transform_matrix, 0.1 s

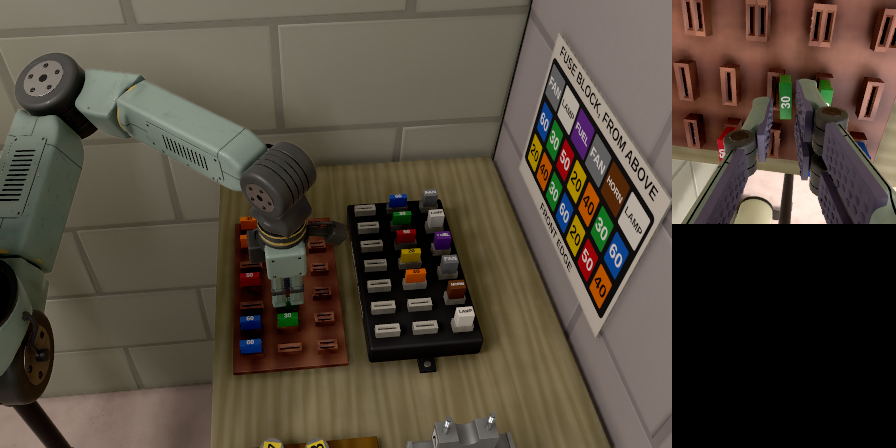R 570 154 74, -1 10 -99, 8 -99 -10, 16. Base. Camera 587 -424 823, 7 68 -73, 100 -9 1
matrix: 0.997 0.075 -0.007 0.570 0.076 -0.992 0.104 0.154 0.001 -0.104 -0.995 0.074; gripper: 0.016
base: 0.000 0.000 0.000

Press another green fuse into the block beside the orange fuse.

matrix: 0.997 0.074 -0.014 0.571 0.076 -0.990 0.122 0.154 -0.005 -0.123 -0.992 0.051; gripper: 0.000
